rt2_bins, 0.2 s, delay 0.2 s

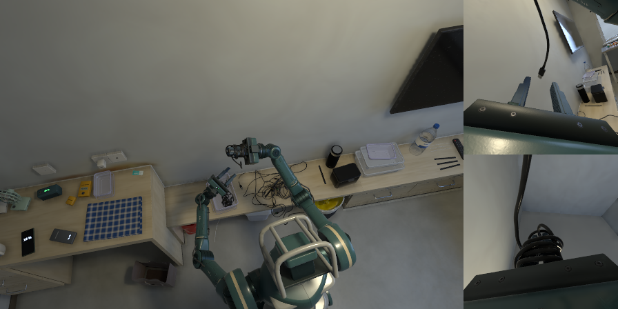R 548 24 886, 15 89 43, -90 30 -31, 9. L 619 16 552, 28 -93 25, -67 -38 -64, 40. Base. Camera -92 217 1998, 48 -15 -86, -40 -91 -7

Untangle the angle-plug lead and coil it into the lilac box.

0 128 128 128 128 128 128 255 132 116 131 128 128 128 161 128 128 128
